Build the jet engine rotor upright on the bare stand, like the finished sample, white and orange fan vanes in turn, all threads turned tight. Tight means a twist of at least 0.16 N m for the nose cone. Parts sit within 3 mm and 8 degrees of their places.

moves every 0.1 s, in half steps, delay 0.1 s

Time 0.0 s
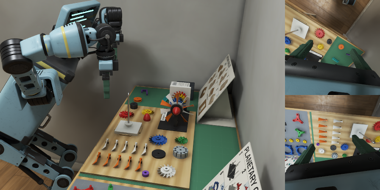C523 R469606503500600500489500599110e395568486 L466604608500600500489500599110e440578675

hold
B495498500
B484492500
B470485500
B460480499
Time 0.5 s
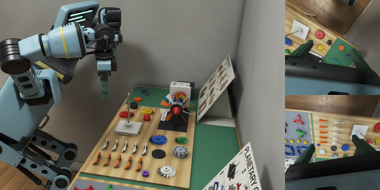C523 R466607501500600499489501599110e393568484 L463604606500600500488500599110e437578673

B458479499
B465483499
B480490500
hold
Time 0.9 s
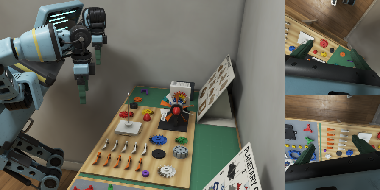C523 R448606489501600500489500599110e377568474 L446603595501600500489500599110e422578663

hold
hold
hold
hold
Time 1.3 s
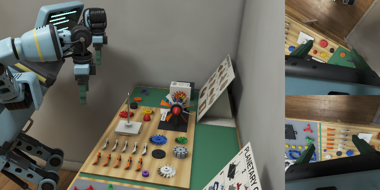C523 R450606490500600499489501599110e376568473 L447604596500600500489500599110e421578662

hold
hold
hold
Le507510499
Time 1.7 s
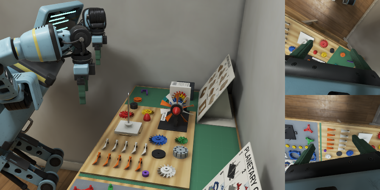C523 R449606490500600500489501599110e376568473 L447604595500600500489500599110e421578662

Le515520497
Le516524495
L505496503501500498500
L513488509501500494500
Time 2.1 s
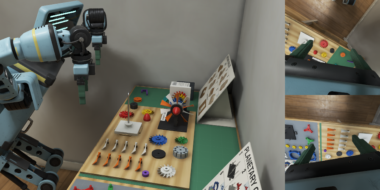C523 R449607490500600500489500599110e376568473 L447604595501600500489500599110e423581661

L529470517501500485500
L550454530502500474500
L563440539504500466500
L572432544506500462500e486480506
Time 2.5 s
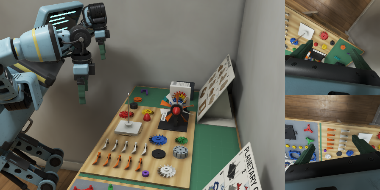C523 R449606490500600500489500599110e376568473 L457595601518598502489500599110e420577663

L575428543505500460500e497494501
L576428544505500460500e497498501
L576430545505500460500
L574426545505500460500
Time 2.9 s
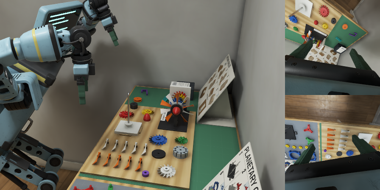C523 R449607490500600500489500599110e376568473 L471581609542591504489500599110e419576663

L570426543505498460500
L568430539506500462500e491490504
L557442534505500469500
L540462523502500479500
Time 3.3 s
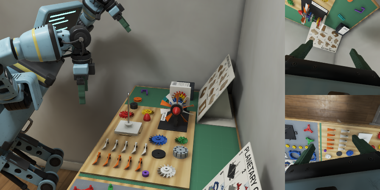C523 R449606490501600500489501599110e376568473 L485566618565576508489500599110e416572664

L520478513500500487500
L507492504
hold
hold
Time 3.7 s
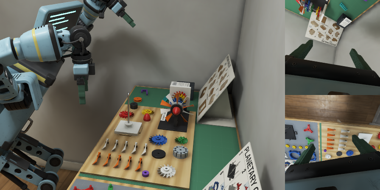C523 R449606490500600500489501599110e376568473 L489562621571570508489500599110e416572665

hold
L500500500
hold
R500502500500498500500
R500502500498494499500
R502504501497490496500
R502506501497488496500
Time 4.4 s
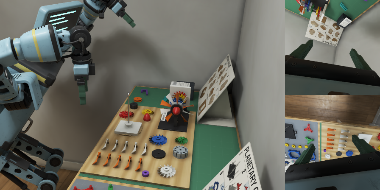C523 R449607490501600499486501599110e376569473 L489562620571570508489500599110e416572665

R502506501497486496500
R503508504497484496500
R503510504496480495500
R504510505495476493500
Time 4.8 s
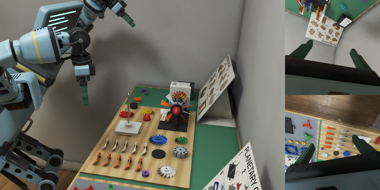C523 R450608490504600497475504597110e376570471 L489562620571570508489500599110e416572665

R504510505493472492500
R504510505493470492500
R506510505493468492500
R507512508491466491500
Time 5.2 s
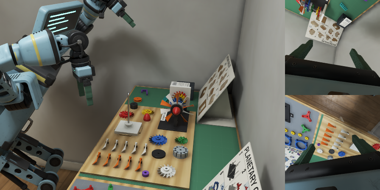C523 R451610491511599493456511589110e375573469 L489562620571570508489500599110e416572665

R508512511488462489500
R509510514487458486500
R509508514487456486500
R510508516485454486500
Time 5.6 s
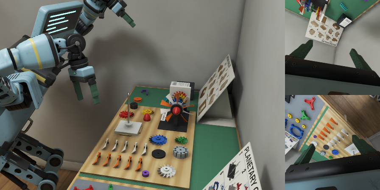C523 R453613494523597489431525568110e374578465 L489562620571570508489500599110e416572665

R511506519483450485500
R510504523481448481500
R511500526479446480500
R512498529475444478500
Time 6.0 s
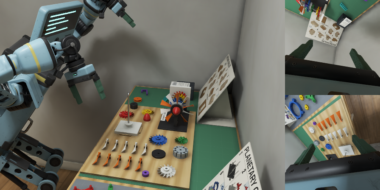C523 R455614498538592487417540538110e374582462 L489562620571570508489500599110e416572665

R510496532473442477500
R508492538471442474500
R506486541468442470500
R504482545465440468500e506540480
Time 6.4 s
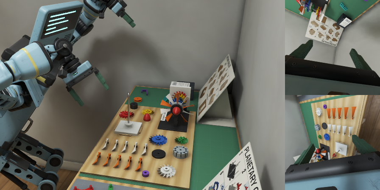C523 R457613506559580490419558491110e373588458 L489562620571570508489500599110e416572665

R508476545460442464500e507540481
R521470533462452460500
R536464514471470460500
R547460495478484464500
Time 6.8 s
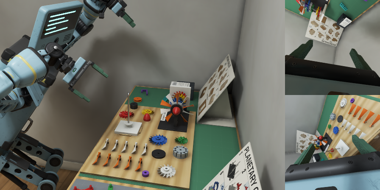C523 R460607514581559497449567446110e374595455 L489562621571570508489500599110e416572665

R554460487482492466500e505506498
R553458484482494466500e503502499
R548458484480494465500e505508498
R545458487478494464500e506510496
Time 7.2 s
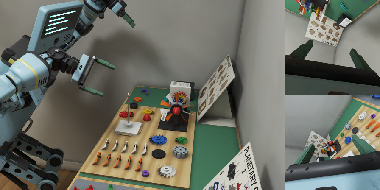C523 R471598511593536496471568433110e375598454 L489562620571570508489500599110e416572665

R541460490477494466500e505506498
R538460492474492467500e505508498
R533460497470490467500e506512496
R527464500467490467500e505512496
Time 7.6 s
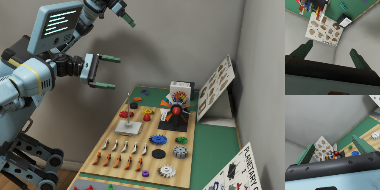C523 R480589509599511497491559420110e376599453 L489562621571570508489500599110e416572665

R522468505465490468500e505508498
R520472510464490470500e507508499
R517478515461490471500e508510497
R513484518458490472500e506510496
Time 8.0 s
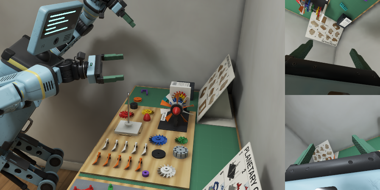C523 R485583511599486506510531406110e378601453 L489562621571570508489500599110e416572665

R509490522457488474500e505510498
R506500528454488476500e505510498
R504510531451488477500e505510498
R503518533451488477500e505510496
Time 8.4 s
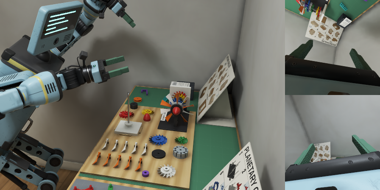C523 R487582516595475520520500402110e379602453 L489562620571570508489500599110e416572665

R501526534450488479500e506512496
R499536533447488482500e504512497
R499548533446486483500e502512496
R497552532447486484500e504512497
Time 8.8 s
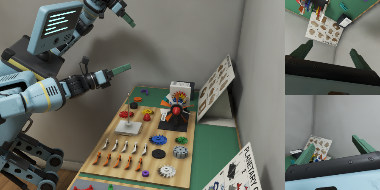C523 R487589523588473539526460412110e380605452 L489562621571570508489500599110e416572665

R495532518463482492500e496520494
R496488495495480506500e490524493
R492450480521480515500e487528491
R488438476532480521500e490528493
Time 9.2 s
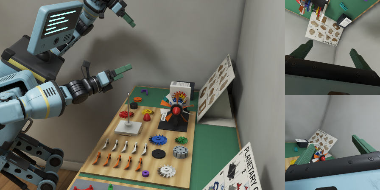C523 R486591525581479554536445424110e379608451 L489562620571570508489500599110e416572665

R483438476534480522500
R482442477531480523500
R480444478531478523500e502526496
R477446479528478524500e506530496
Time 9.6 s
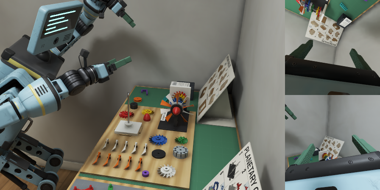C523 R483578520576478561555472421110e377614450 L489562620571570508489500599110e416572665

R474450480526480524500e513530497
R472450481525480526500e514524498
R470454484525478526500e516518499
R469458486524478528500e515514501
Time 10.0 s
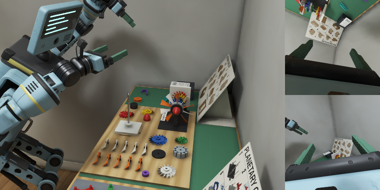C523 R477568516570479568570499428110e380620449 L489562620571570508489500599110e416572665

R466460487521480529500
R464460486519480528500
R463462488517480529500e523510503
R463466490514482530500e522504505 Le499498502
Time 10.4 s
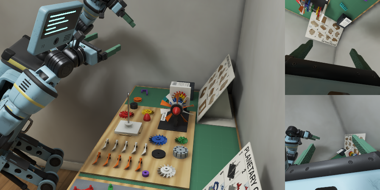C523 R470559513563482575577525441110e383622450 L489562620571570508489500599110e416572665

R463470492512482529500e521500506
R473478504509482531500e538500508 Le498500499
R507500526501486530500
R539522551493490523500
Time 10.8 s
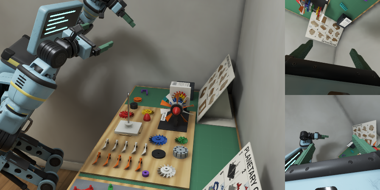C523 R463554513557490582576546454110e389622451 L489562620571570508489500599110e415571665

R554530566488492519500
R553528572486496518500
R548524574485498517500
R543520574484500514500e572484544
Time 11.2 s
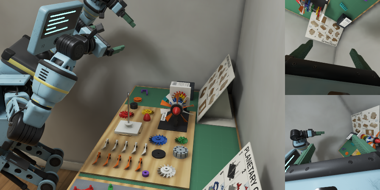C523 R476561529553507585570554452110e410621460 L489562620571570508489500599110e415571665

R539518576485502512500e569484549
R535516576485504512500e561476552
R530512574483504511500e553470550
R525510574484506510500e549472550
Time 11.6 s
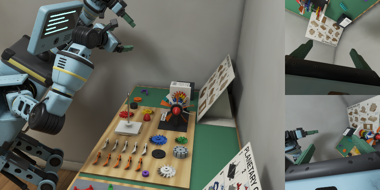C523 R483564543553521582564554445110e421618468 L489562621571570508489500599110e415571665

R522508572485506508500e545470552
R518508570483508507500e539468551
R515504566484510505500e539472556
R512500565485510503500
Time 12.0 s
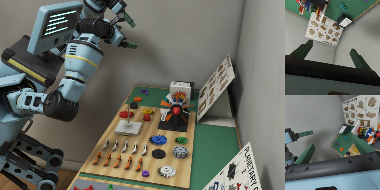C523 R487565559555534576558550436110e431611479 L489562620571570508489500599110e415571665

R510504564485510503500
R507512562485510503500e524472550
R504538563478510507500e524482550
R502570562470508510500
